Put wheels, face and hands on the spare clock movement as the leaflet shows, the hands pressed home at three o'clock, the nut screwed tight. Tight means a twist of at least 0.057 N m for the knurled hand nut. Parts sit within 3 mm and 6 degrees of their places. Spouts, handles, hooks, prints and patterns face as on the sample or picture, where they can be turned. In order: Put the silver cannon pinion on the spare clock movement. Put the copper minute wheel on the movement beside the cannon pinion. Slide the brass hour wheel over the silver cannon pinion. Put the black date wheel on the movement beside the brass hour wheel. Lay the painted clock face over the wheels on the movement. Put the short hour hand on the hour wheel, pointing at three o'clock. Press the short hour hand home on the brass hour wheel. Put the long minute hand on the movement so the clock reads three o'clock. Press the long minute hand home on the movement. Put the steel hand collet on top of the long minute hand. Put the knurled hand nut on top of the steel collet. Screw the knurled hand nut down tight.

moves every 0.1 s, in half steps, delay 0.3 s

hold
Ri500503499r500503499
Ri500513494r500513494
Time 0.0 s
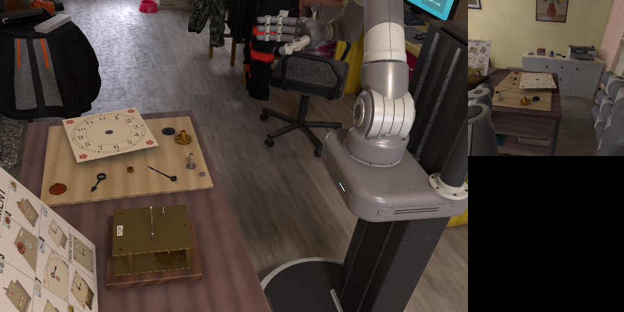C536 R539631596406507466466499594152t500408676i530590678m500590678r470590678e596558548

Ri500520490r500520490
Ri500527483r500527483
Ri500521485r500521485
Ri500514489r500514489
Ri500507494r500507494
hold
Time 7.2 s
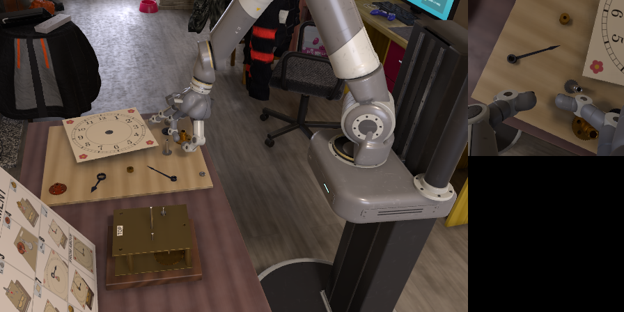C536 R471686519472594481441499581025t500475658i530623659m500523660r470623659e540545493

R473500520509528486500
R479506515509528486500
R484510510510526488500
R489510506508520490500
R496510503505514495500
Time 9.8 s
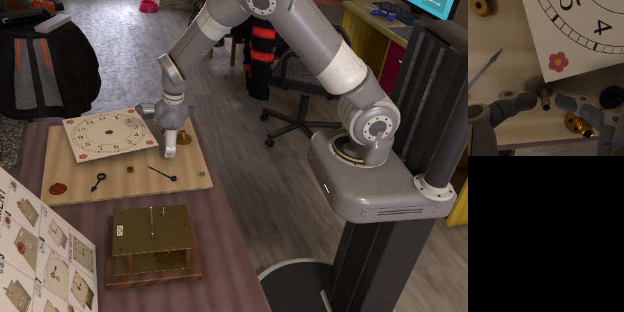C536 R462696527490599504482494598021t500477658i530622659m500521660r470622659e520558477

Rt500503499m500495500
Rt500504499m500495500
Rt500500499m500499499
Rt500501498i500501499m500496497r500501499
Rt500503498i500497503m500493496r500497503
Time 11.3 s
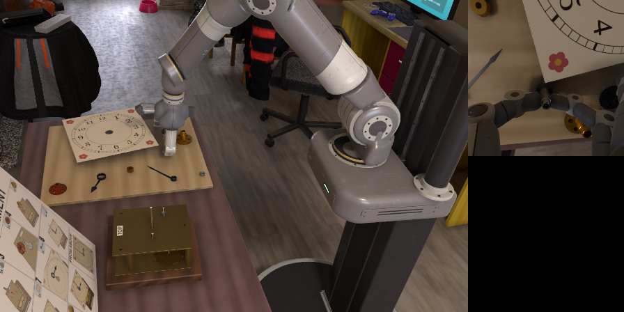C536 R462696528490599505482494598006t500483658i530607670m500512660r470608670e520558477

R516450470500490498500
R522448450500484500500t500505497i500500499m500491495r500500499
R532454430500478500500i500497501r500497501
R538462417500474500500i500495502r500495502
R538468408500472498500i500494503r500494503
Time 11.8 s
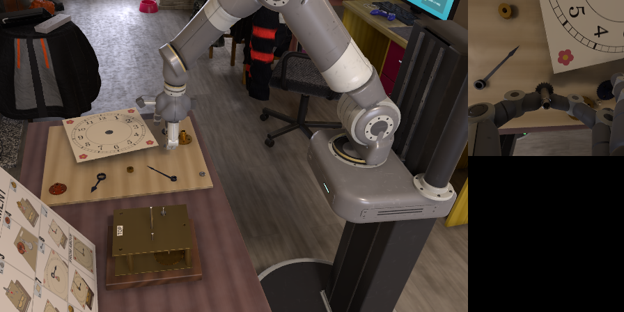C536 R464687523490599504477494597006t500483658i530602673m500512660r470603673e526553474

R535468405500470498500
R529466404500470498500
R525466403500472498500
R517466403500472498500
R510468402500470498500
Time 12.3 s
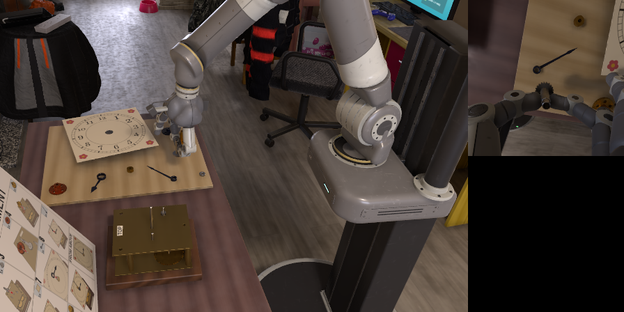C536 R474676498489599502453493588006t500483658i530596676m500512660r470596676e546541468

R502466400500470498500
R495466399498472498500
R488466400498472498500
R482468402500470500500
R476468403500470500500
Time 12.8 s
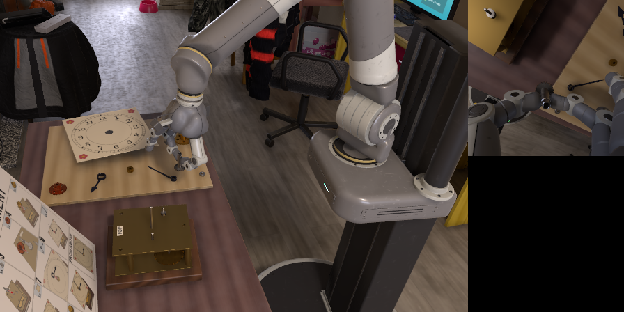C536 R477667471489599499430493572006t500483658i530595676m500512660r470596676e560536466

R470468404498472500500
R466470407498472500500
R466474413498472498500e480514463
R471486428498478498500
R478496445500484500500
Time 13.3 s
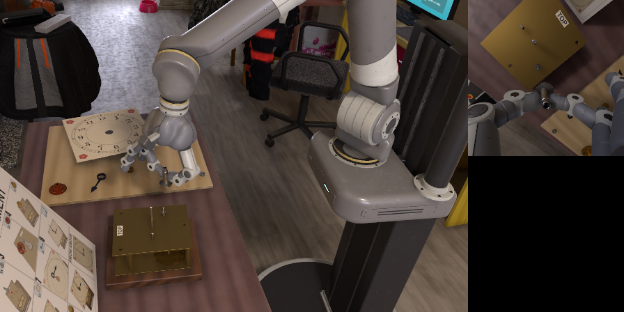C536 R470658444490599496413493550006t500483658i530595676m500512660r470596676e561536461

R486502470500490502500
R493506485
R497506495498498500500
hold
hold
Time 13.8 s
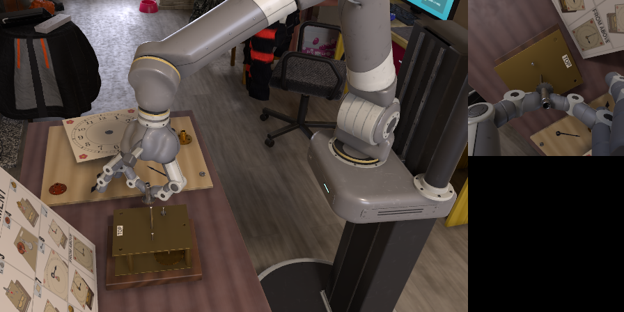C536 R464656428491600495406494535006t500483658i530595676m500512660r470596676e555540453

hold
R504502501496500501500
R507508503494500501500
R507512503494500501500
R506516501
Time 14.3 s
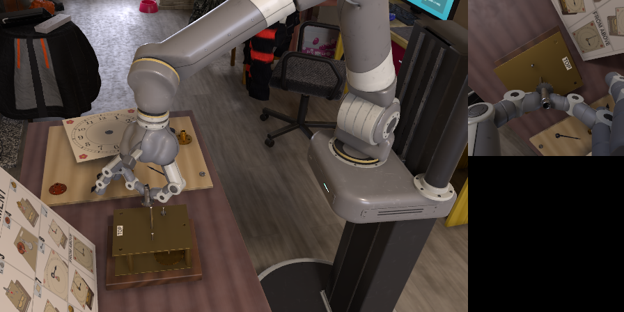C536 R464656428491599494406494534006t500483658i530595676m500512660r470596676e555541453

R504518501498500500500
R502520502
R500528502
R500538500
R500544500
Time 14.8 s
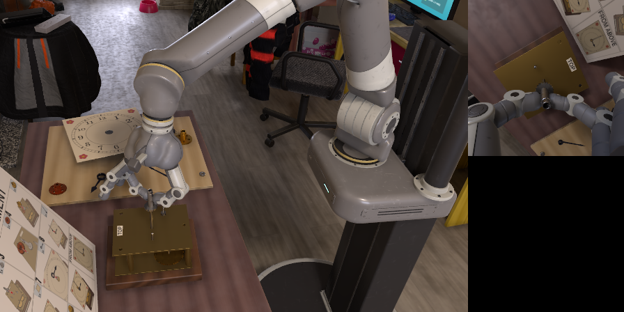C536 R466660428491599490406495534006t500483658i530595676m500512660r470596676e555540454

R500544500
R500542500
R500536500
R500524500
R500510500
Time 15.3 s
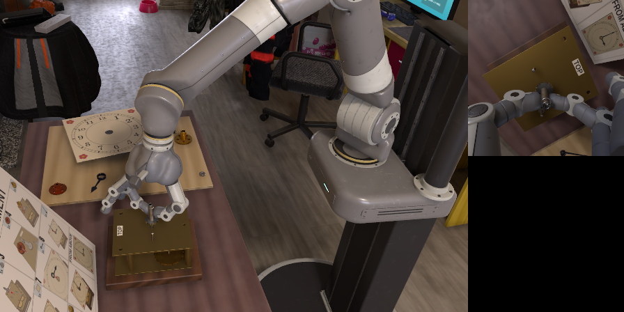C536 R466671428491599490406495534006t500483658i530595676m500512660r470596676e550543451

R502504500
hold
R500500500
hold
hold
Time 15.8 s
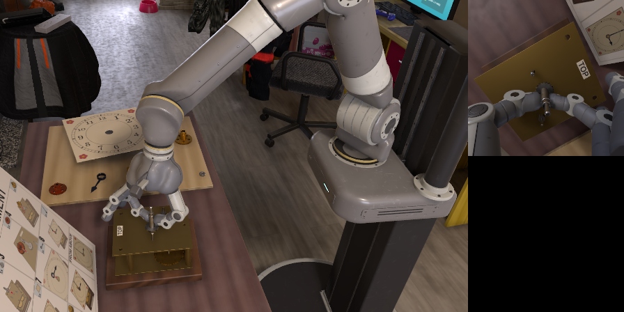C536 R466676428491599490406495534006t500483658i530595676m500512660r470596676e547545450

R500500500t500503499m500495498
Rt500500501m500499500
Rt500498500m500501500
Rt500497500m500503500
Rt500496499m500504499
Rt500494500i500508496m500507500r500508496
Rt500497500i500517491m500505500r500517491
Ri500519489r500522486
Ri500515490r500518487
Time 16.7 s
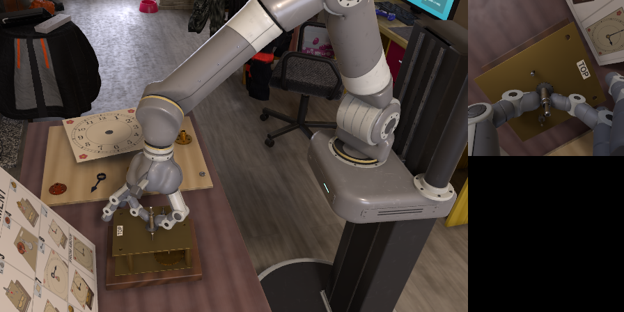C536 R466676428491599490406495534012t500480658i530595676m500515660r470596676e547545450

Ri500509493
Ri500508494r500507494
Ri500507494
R500498500r500503497
R500494500
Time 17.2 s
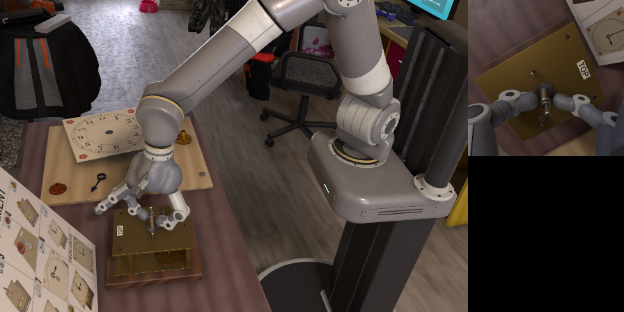C536 R466676428491599490406495534020t500477658i530617663m500520660r470620661e547545450

R500482500i500502498
R500464502
R500446500
R500434500i500503497
R500438500
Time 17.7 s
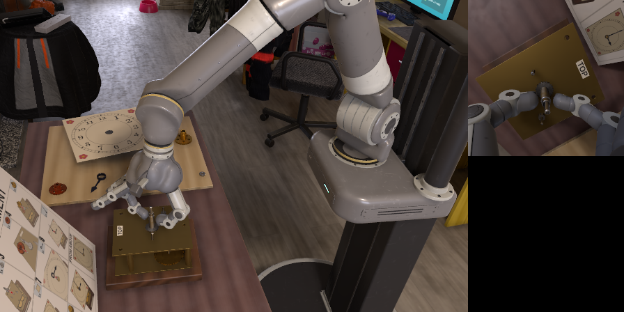C536 R466674428491599490406495534020t500477658i530623658m500520660r470624657e548544450

R500456500500500500500
R500474500
hold
hold
R500500500
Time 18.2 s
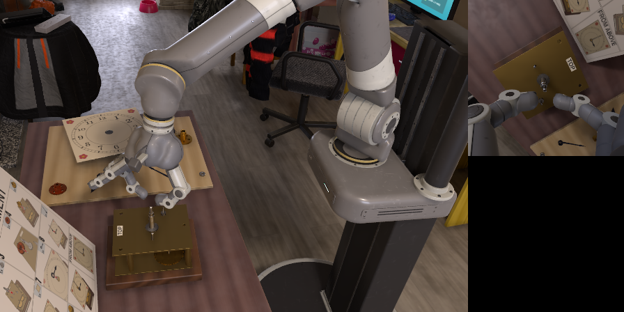C536 R466659428490599490406494535020t500477658i530622659m500520660r470624657e555540455

hold
hold
hold
R493504506500496500500t500497500m500503500
R484506511502492500500
R470510521504486501500t500498500
